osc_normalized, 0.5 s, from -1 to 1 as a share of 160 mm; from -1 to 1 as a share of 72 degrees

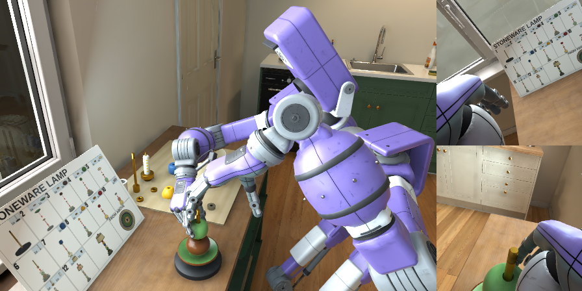R 481 2 132, -29 29 -91, 70 72 1, 34, tips 15 13 124, 15 80 126, 6 45 63, -10 42 56. L 493 230 362, 0 0 -100, -91 42 0, 96, tips 15 12 123, 21 -106 124, 4 -106 125, -13 -107 122. Base. Camera 675 669 722, -31 -84 -44, -94 34 3

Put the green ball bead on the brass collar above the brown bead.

[0.000, 0.000, 0.000, 0.000, 0.000, 0.000, -0.40, -0.004, -0.233, 0.010, -0.009, 0.256, 0.002, 0.000, -0.009, 0.061, 0.000, 0.000, 0.036, 0.000, 0.000, 0.000, 0.000, 0.000, 0.000, -1.00, 0.000, 0.000, 0.000, 0.000, 0.000, 0.000, 0.000, 0.000, 0.000, 0.000, 0.000, 0.000, 0.000, 0.000, 0.000]
